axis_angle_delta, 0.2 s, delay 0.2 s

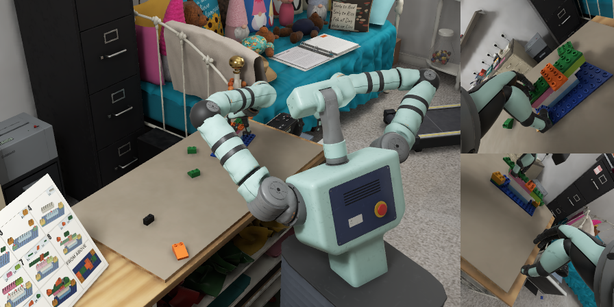R 463 -180 96, 0 0 -100, 93 37 0, 50, tips 13 8 104, 20 71 106, 5 70 105. L 572 55 87, 1 0 -100, -83 -55 0, 28, tips 13 -11 91, 13 -66 89, 5 -37 62. Base. Camera -896 1015 1092, 72 -46 -53, -54 -84 -1

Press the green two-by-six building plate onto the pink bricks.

right position: 0.0 0.0 0.0; rotation: -0.09 0.99 0.07 0.1; gripper: 5.0; thumb: 0.0 0.0 0.0; index: 0.0 0.0 0.0; middle: 0.0 0.1 0.0
left position: -0.1 0.0 -1.9; rotation: -0.22 0.97 -0.10 0.5; gripper: 2.8; thumb: 0.0 0.0 0.0; index: -0.1 -0.1 0.3; middle: 0.0 0.0 -0.1
base: 0.0 0.0 0.0
